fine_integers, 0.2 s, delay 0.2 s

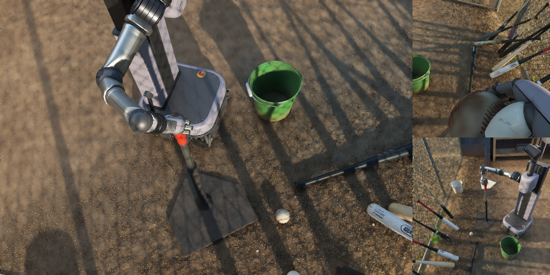R 282 -489 897, -28 42 -86, 96 19 -22, 72, tips 13 -5 104, 18 79 105, 3 80 105, -10 79 102. Camera 696 -1018 2029, -23 39 -89, 94 33 -10
28175,-48869,89667,-17203,-19804,-1921,7156,1278,-498,10432,1762,7872,10543,341,7964,10521,-1041,7940,10218

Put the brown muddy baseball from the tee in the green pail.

28172,-48865,89634,-17197,-19796,-1926,2549,1400,3101,10340,1716,5907,10505,358,6849,10473,-1043,7129,10217
